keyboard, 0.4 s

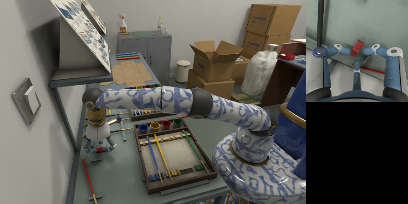R -217 533 477, -11 99 7, 20 9 -97, 34, tips 0 -25 132, 22 12 132, -22 12 133. Base. Camera 569, 0 54 84, 100 0 0

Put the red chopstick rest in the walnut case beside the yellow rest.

> d1 f9 w1 q1 x1
